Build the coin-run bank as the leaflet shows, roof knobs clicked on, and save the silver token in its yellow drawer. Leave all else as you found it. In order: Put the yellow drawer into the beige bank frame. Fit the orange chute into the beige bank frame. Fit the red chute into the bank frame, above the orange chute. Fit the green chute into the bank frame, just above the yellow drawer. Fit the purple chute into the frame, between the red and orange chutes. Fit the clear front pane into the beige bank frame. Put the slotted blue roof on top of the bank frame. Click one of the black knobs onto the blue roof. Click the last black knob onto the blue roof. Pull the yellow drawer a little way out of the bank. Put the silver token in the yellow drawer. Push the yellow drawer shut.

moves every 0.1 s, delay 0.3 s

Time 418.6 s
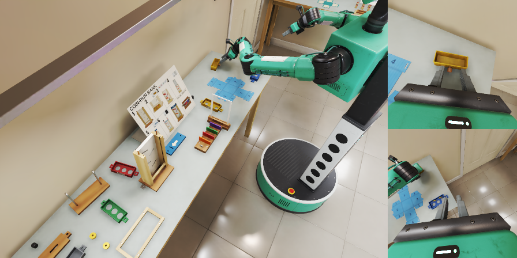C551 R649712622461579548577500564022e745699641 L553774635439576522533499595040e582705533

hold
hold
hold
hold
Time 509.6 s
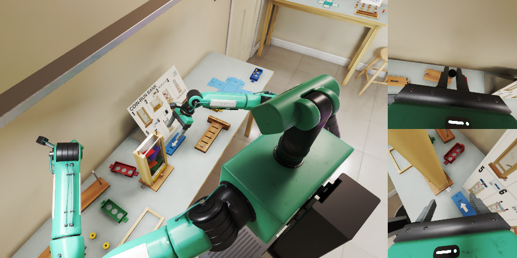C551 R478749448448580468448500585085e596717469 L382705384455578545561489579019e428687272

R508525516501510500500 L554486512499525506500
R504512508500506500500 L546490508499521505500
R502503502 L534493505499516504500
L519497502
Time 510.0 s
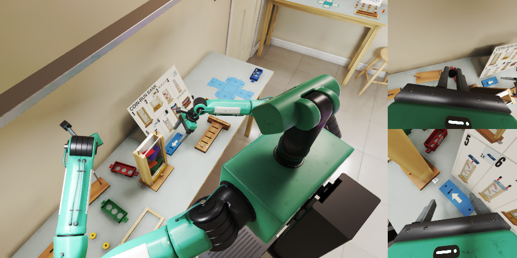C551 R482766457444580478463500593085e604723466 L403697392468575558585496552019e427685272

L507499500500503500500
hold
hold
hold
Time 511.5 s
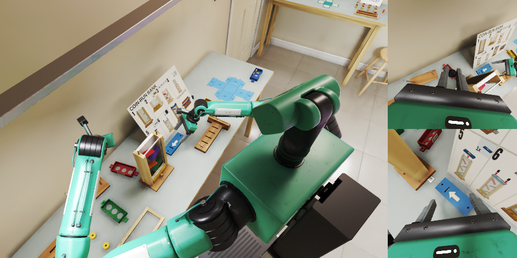C551 R482768459443580480466500594085e605724466 L414695394477574563594500535019e428684271

B501453543
B502446550
B503441556
B503436560
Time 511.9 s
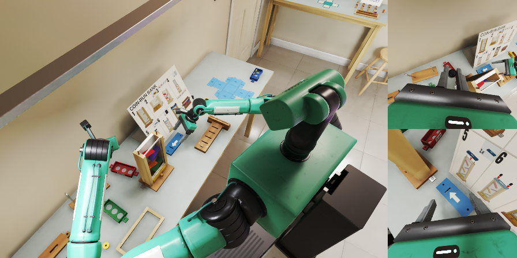C551 R481768458445580476459500591085e604724475 L419695389472574561591500542019e441684268

B503432564
B503430566
B504429568
B504430566
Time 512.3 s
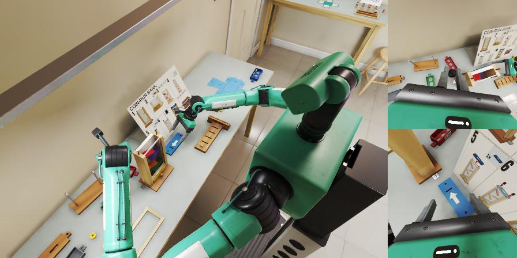C551 R480768459450580467445500584085e598724494 L429695380463574556583500556019e470684264

B504432564
B503435561
B502440557
B502446551
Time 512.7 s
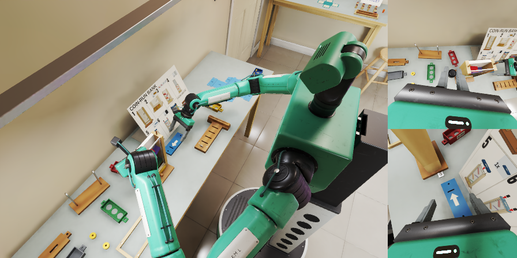C551 R479768458457580458430500571085e587724516 L444695372453574548571500571019e507684266

B502454544
B501462536
B500471527
R501499499 B500480518
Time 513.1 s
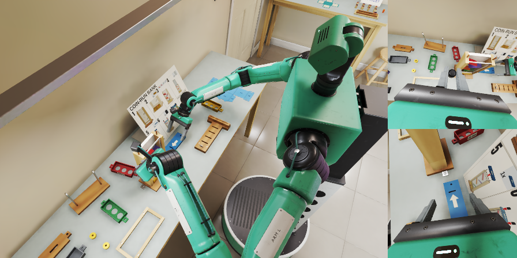C551 R477768458465580451419500558085e575724533 L458695367445574539558500582019e538684272

B500490509
hold
hold
hold
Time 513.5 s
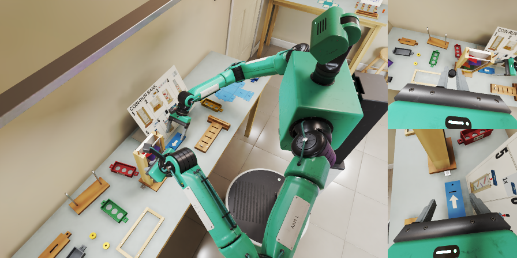C551 R476768458469580448414500551085e567724541 L465695366442574534551500586019e552684278

hold
hold
hold
hold
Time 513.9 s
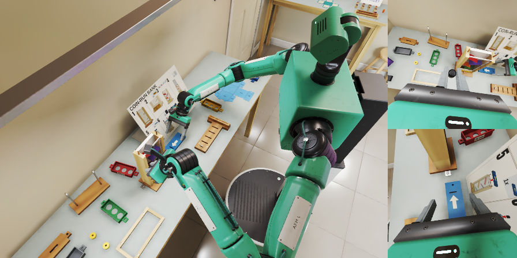C551 R476768457469580449414500551085e567724541 L465695364442574534550500586019e553684278

hold
R500513500
R499526500500501500500
R499532500
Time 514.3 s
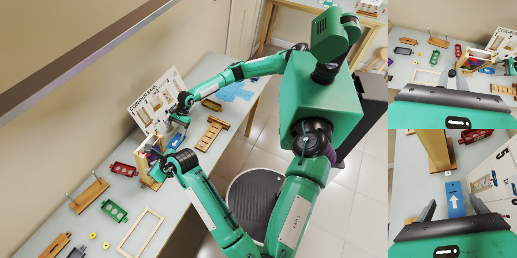C551 R476768458469580448414500551085e567724541 L465695365442574534550500586019e553684278

R498528500500501500500
R499523499
R500518498
R501509500
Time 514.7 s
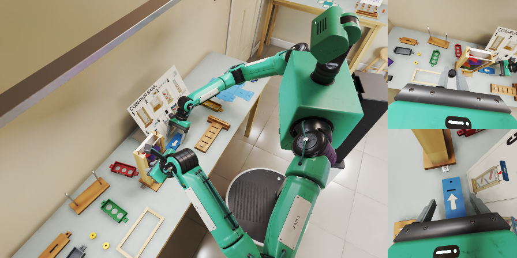C551 R475779458469580449414500552085e568727539 L465695365442574534550500586019e553684278

R501502501
hold
R501499500500500500460
R501499500500500500460
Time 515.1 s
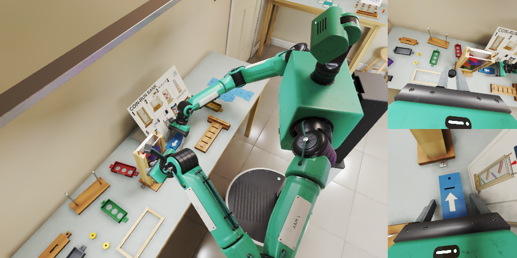C551 R475785457469580449415500552085e568730536 L465695365442574534550500586019e553684278

R501499500500500500460
R501499501500500500460
R501499501500500500490
R501499501500500500490
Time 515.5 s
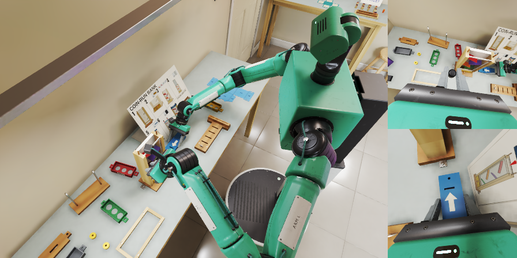C551 R475785457469580449415500552057e568730536 L465695365442574534550500586019e553684278

R501499500500500500490
hold
hold
R501499501
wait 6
R502485500499500501500
R504471498
R511461489
R518460478
R520459469
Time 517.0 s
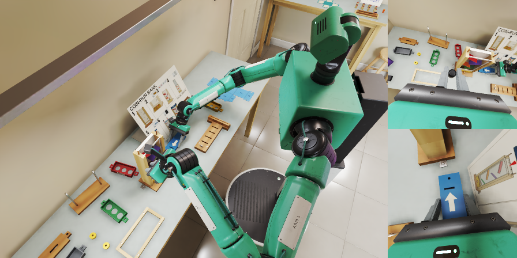C551 R475783457469580449415500552057e568729537 L465695365442574534550500586019e553684278

R519460466
R517459465
R516460465
R513459464
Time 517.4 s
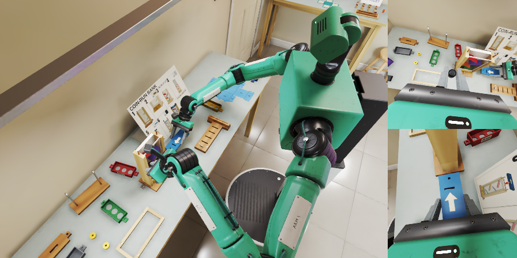C551 R481767449468580449415500552057e567727538 L465695365442574534550500586019e553684278

R511459463
R509458463
R508458463
R505458463
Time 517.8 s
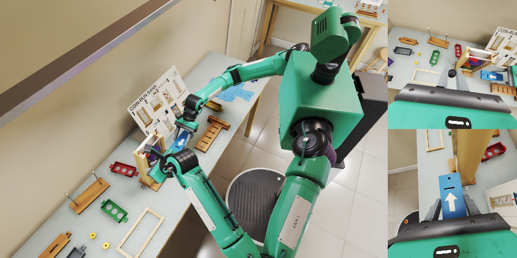C551 R487751433469580449415500552057e560724533 L465695365442574534550500586019e553684278

R502458463
R498457464
R493457465
R487458468499500501500
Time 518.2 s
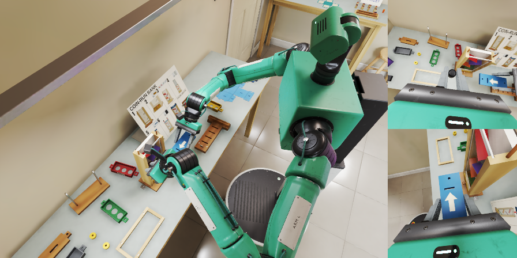C551 R489733417469580448415500552057e549719522 L465695365442574534550500586019e553684278

R479460473
R468467484e482475472
R461476496e487479479
R466487505
